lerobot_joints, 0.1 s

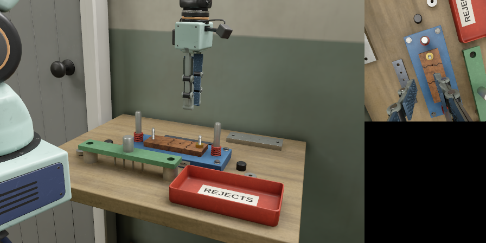R joints 8 23 7 106 -4 51 74, 494 -23 153, 0 0 -100, -96 -27 0, 36. Torso joints 383. Base. Camera -134 -499 355, 74 59 -31, 63 -77 3
{"j1.pos": 8.3, "j2.pos": 22.8, "j3.pos": 6.8, "j4.pos": 106.1, "j5.pos": -3.6, "j6.pos": 51.2, "j7.pos": 74.4, "grip.pos": 26, "t1.pos": 382.7, "forward.pos": 0.0, "left.pos": 0.0, "turn_left.pos": 0.0}

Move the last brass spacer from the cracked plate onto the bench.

{"j1.pos": 12.5, "j2.pos": 25.6, "j3.pos": 8.0, "j4.pos": 108.9, "j5.pos": -5.4, "j6.pos": 45.7, "j7.pos": 71.7, "grip.pos": 26, "t1.pos": 382.6, "forward.pos": 0.0, "left.pos": 0.0, "turn_left.pos": 0.0}
